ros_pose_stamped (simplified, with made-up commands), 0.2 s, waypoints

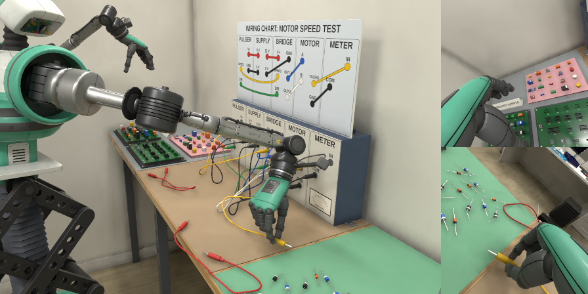R 320 -704 32, 1 -12 -99, -100 -1 0, 0, tips 16 37 123, 17 58 125, 7 45 62, -10 43 56, -22 41 51. L 512 113 353, 0 0 -100, -100 0 0, 96, tips 15 12 123, 21 -106 124, 4 -106 125, -13 -107 122, -28 -104 102. Base. Camera -320 -1164 510, 67 67 -31, 70 -71 -1
right_pose: {position: {x: 0.3196, y: -0.7038, z: 0.0320}, orientation: {x: 0.709, y: -0.702, z: 0.044, w: 0.041}}
right_gripper: {position: 0.0000}
right_thumb: {thumb_x: 0.0157, thumb_y: 0.0370, thumb_z: 0.1235}
right_index: {index_x: 0.0167, index_y: 0.0580, index_z: 0.1251}
right_middle: {middle_x: 0.0069, middle_y: 0.0449, middle_z: 0.0625}
right_ring: {ring_x: -0.0099, ring_y: 0.0431, ring_z: 0.0564}
right_little: {little_x: -0.0216, little_y: 0.0413, little_z: 0.0515}
left_pose: {position: {x: 0.5123, y: 0.1126, z: 0.3530}, orientation: {x: 0.707, y: -0.707, z: 0.002, w: 0.001}}
left_gripper: {position: 0.0960}
left_thumb: {thumb_x: 0.0151, thumb_y: 0.0120, thumb_z: 0.1231}
left_index: {index_x: 0.0211, index_y: -0.1057, index_z: 0.1242}
left_middle: {middle_x: 0.0040, middle_y: -0.1062, middle_z: 0.1253}
left_ring: {ring_x: -0.0125, ring_y: -0.1069, ring_z: 0.1216}
left_little: {little_x: -0.0281, little_y: -0.1044, little_z: 0.1022}
base: {forward: 0.0000, left: 0.0000, turn_left: 0.000}

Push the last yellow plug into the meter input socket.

right_pose: {position: {x: 0.3313, y: -0.6910, z: 0.0744}, orientation: {x: 0.796, y: -0.596, z: 0.091, w: 0.043}}
right_thumb: {thumb_x: 0.0166, thumb_y: 0.0454, thumb_z: 0.1206}
right_index: {index_x: 0.0179, index_y: 0.0490, index_z: 0.1220}
right_middle: {middle_x: 0.0068, middle_y: 0.0449, middle_z: 0.0624}
right_ring: {ring_x: -0.0101, ring_y: 0.0434, ring_z: 0.0562}
right_little: {little_x: -0.0209, little_y: 0.0405, little_z: 0.0521}
left_pose: {position: {x: 0.5121, y: 0.1122, z: 0.3530}, orientation: {x: 0.707, y: -0.707, z: 0.000, w: 0.000}}
base: {forward: 0.0002, left: -0.0001, turn_left: 0.001}
